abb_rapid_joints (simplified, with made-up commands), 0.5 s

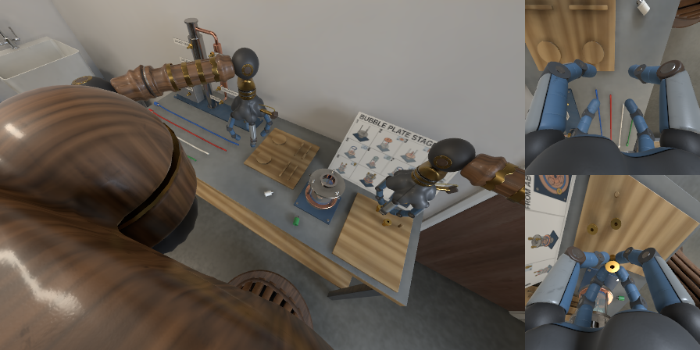R joints 41 88 -101 113 83 -81 -93, 610 -131 974, 0 0 -100, -96 26 0, 23, tips 0 -21 177, 21 0 177, 0 21 177, -21 -1 178. L joints 82 84 -89 121 85 -94 89, 534 449 1048, 0 0 -100, -64 -76 0, 84, tips 0 52 179, 52 0 179, 0 -52 179, -52 0 179. Torso joints 377. Camera 94 46 1610, 45 35 -82, 61 -79 0
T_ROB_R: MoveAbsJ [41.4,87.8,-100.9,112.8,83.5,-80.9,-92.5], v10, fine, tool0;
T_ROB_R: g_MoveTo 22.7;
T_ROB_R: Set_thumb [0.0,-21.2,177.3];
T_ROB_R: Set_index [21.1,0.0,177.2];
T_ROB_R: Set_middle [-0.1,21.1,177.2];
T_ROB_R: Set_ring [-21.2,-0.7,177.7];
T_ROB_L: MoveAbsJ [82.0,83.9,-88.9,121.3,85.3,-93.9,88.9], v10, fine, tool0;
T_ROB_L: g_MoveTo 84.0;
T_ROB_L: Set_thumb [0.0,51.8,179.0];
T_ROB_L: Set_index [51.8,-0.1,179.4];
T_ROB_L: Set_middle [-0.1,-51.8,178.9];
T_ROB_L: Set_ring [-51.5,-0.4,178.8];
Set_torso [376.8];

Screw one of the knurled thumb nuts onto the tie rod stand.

T_ROB_R: MoveAbsJ [29.1,91.4,-96.5,108.3,89.2,-83.6,-119.4], v300, fine, tool0;
T_ROB_R: g_MoveTo 7.9;
T_ROB_R: Set_thumb [0.0,-14.4,173.8];
T_ROB_R: Set_index [10.5,-0.7,171.6];
T_ROB_R: Set_middle [0.1,10.4,171.5];
T_ROB_R: Set_ring [-9.3,-0.3,171.7];
T_ROB_L: MoveAbsJ [82.0,84.0,-88.7,121.4,85.5,-94.0,89.0], v10, fine, tool0;
T_ROB_L: g_MoveTo 84.3;
T_ROB_L: Set_index [51.9,-0.2,179.4];
T_ROB_L: Set_middle [-0.1,-52.4,178.7];
T_ROB_L: Set_ring [-51.6,-0.4,178.8];
Set_torso [375.0];
